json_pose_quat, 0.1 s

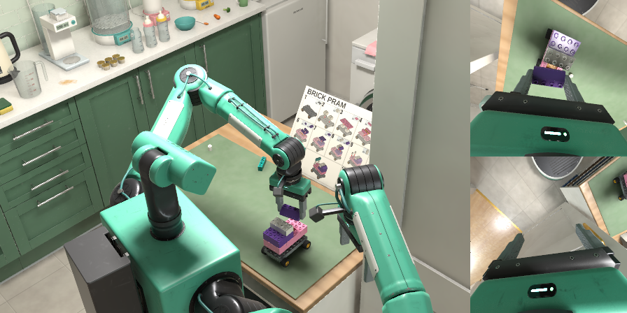R 364 -293 352, 0 0 -100, 30 96 0, 110. L 475 91 165, 2 0 -100, -39 92 -1, 63. Base. Camera -309 -966 1314, 41 70 -58, 83 -55 -8
{"right": {"position": [0.364, -0.293, 0.352], "rotation": [0.000, -0.150, -0.989, -0.001], "gripper": 0.110}, "left": {"position": [0.475, 0.091, 0.165], "rotation": [0.009, -0.197, 0.980, -0.003], "gripper": 0.063}, "base": [0.000, 0.000, 0.000]}

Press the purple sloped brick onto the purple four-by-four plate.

{"left": {"position": [0.429, 0.090, 0.171], "rotation": [0.005, -0.133, 0.991, -0.002], "gripper": 0.053}}
